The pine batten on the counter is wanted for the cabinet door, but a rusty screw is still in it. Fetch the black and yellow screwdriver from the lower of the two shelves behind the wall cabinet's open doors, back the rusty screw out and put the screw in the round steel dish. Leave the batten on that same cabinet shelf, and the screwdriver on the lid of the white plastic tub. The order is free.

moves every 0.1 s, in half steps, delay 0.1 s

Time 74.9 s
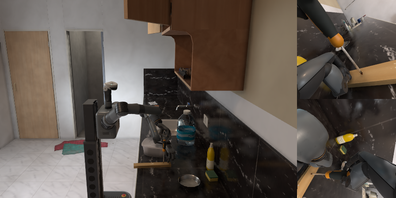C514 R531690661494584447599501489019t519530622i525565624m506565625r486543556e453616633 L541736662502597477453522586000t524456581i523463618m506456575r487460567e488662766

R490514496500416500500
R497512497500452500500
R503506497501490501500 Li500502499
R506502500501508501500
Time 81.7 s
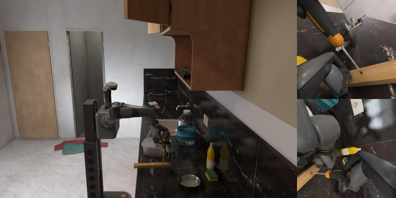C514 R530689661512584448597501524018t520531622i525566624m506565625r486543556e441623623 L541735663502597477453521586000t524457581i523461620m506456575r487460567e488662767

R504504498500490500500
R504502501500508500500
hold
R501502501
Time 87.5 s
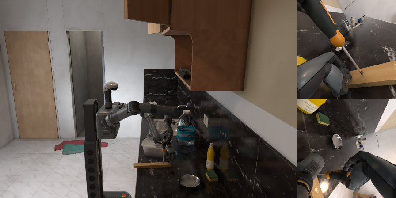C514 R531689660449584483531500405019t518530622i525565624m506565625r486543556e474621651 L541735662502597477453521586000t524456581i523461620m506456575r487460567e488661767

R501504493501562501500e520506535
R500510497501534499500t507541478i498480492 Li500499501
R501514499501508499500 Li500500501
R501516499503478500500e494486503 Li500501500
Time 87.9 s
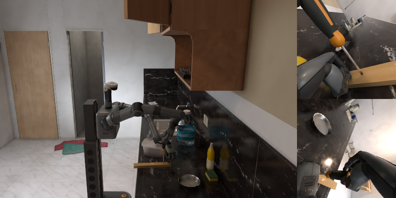C514 R531689660447584509483500402019t517529623i525563624m506564624r486543556e479624658 L541735662502597477453521586000t524456581i523460620m506456575r487460567e488662767

R503516500503450500500
R502514504501418499500
R499516507503394500500
R493516507501384501500e439466439 Li500500499
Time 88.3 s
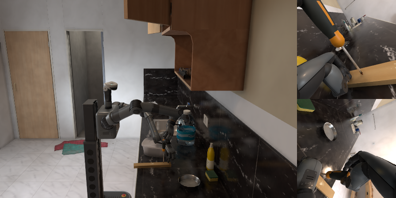C514 R531689660447584491517500401019t517529623i525563624m506564624r486543556e476618658 L541735663502597477453521586000t524457581i523460620m506456575r487460567e488662767

R490516505501380501500e431488409
R492516500503380500500t503540480i498478492e421506394 Li500501499
R491516498503380500500e406524386 Li500501500
R489514498503380500500
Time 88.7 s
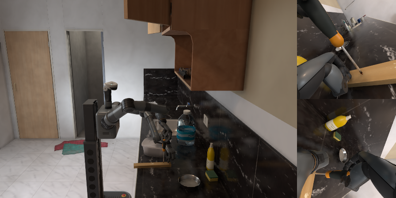C514 R531689661476584451590501457018t520531622i525566624m506565625r486543556e456615636 L541735663502597477453522586000t524456581i523460620m506456575r487460567e488662767

R489514498501382499500 Li500501500
R490514496500402500500 Li500502499
R494512495500430500500
R501508499500472500500
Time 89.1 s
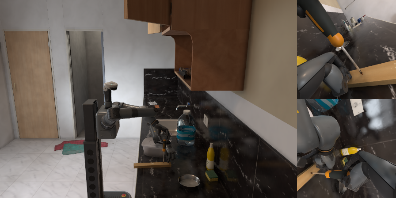C514 R530689661513584448597500524018t520531622i525566624m506565625r486543556e438624621 L541735663502597477453521586000t524456581i523461620m506456575r487460567e488662767

R503502503500504500500 L501508501
R504502504500508500500
R501502501
hold
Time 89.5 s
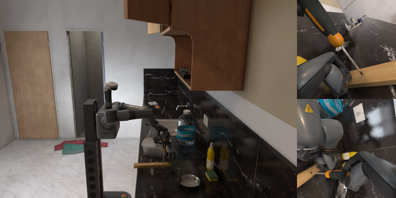C514 R530689661516584449595500531018t520531622i525566624m506565625r486543556e436627619 L541735662502597477453521586000t524456581i523462619m506456575r487460567e488661767

hold
R504502501500520500500
R507502504500548500500e556456543
R512502505499576501500e587442571
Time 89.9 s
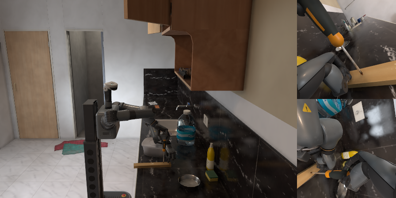C514 R530689661510585448598500520018t520530622i525566624m506565625r486543556e441622623 L541735662502597477453521586000t524456581i523462619m506456575r487460567e488661767

R513502501499598501500e604450590
R514502499499608501500e606470595
R511502497499610501500e597494589
R510502495499610501500e584514577
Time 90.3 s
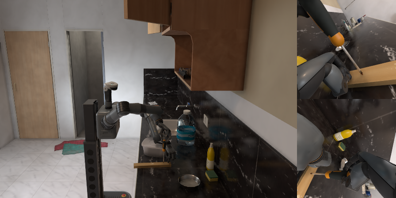C514 R531689661477585452591501458019t518530623i525565624m506565625r486543556e458615637 L541735662502597477453521586000t524456581i523461619m506456575r487460567e488661767

R510502493500608503500e572530563
R507502490500608503500t506541479i498479492e561542548
R505502488500606503500e551546536
R502504491500586503500e534528534
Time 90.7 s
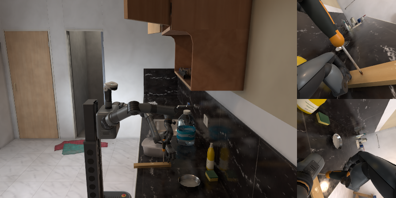C514 R531689660448584484530500405019t518530623i525564624m506565625r486543556e474621651 L541735662502597477453521586000t524456581i523462619m506456575r487460567e488661767

R501504493500562500500e518504536
R501508496500532500500
R501514499501506499500
R501516499503478500500t507542478i498480492
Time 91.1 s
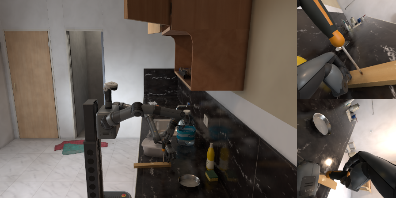C514 R531689660446584509482499402019t518529623i525564624m506565625r486543556e479624658 L541735662502597477453521586000t524456581i523462619m506456575r487460567e488662767

R501514501503450500500e482470499
R500514506501418499500e466452493
R496516507503394500500e449448470 Le498496496
R493516507503382500500e439464439
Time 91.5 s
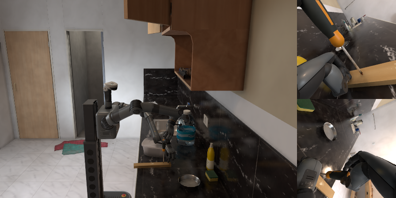C514 R532689660448584486526500403019t519529623i525564624m506564624r486543556e473615656 L541735663502597477453521586000t524456581i523461620m506456575r487460567e488661766

R492516503503380500500e431486409
R492516500503380500500t503540480i498478492e420510392
R492514500501378499500e405526385
R490514499501378499500e389542384
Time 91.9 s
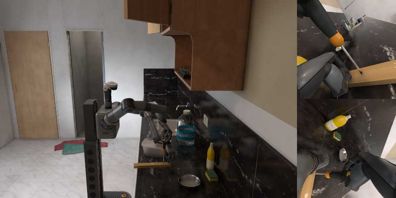C514 R531689661471584454585501447018t520530622i525565624m506565625r486543556e461614642 L541735663502597477453521586000t524456581i523462619m506456575r487460567e488661766

R489514498500382500500e379560392
R490514496500402500500e393566415
R493512496501430499500e421562444
R499506499500470500500e465534473
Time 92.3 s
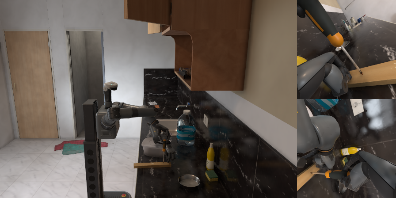C514 R530689661516584449595500530018t520530622i525565624m506565625r486543556e435627619 L541735663502597477453521586000t524456581i523462619m506456575r487460567e488661766

R503502500500504500500
R506500503
R503500503499502499500
hold
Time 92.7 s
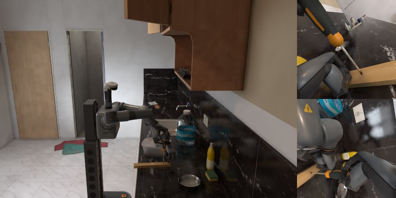C514 R530689661516585449595500531018t520530622i525565624m506565625r486543556e436627619 L541735662502597477453521586000t524456581i523463619m506456575r487460567e488661766

R500502500500498500500
hold
Li500499501
R501502501500502500500
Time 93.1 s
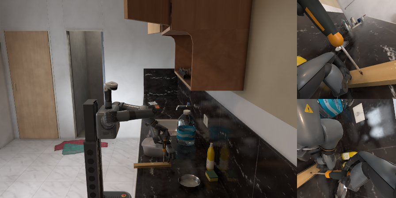C514 R530689661516585449595500531018t519530622i525565624m506565625r486543556e436627619 L541735663502597477453521586000t524456581i523463619m506456575r487460567e488661766

R503502500500522500500
R507502501499548501500 Li500499501
R511502502499576501500 Li500498501
R514502502499598501500e606452586
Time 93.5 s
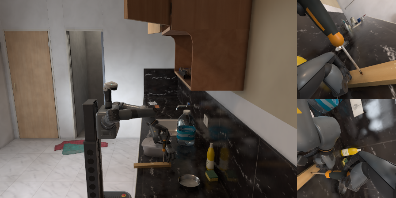C514 R530689661507585447599500514019t519530623i525565624m506565625r486543556e442624622 L541735663502597477453521586000t524457581i523463619m506456575r487460567e488661766

R514502499499608501500e605466596
R513502495499610501500e596490591 Li500497501
R510502493499610501500
R508502491500610503500 Li500497502
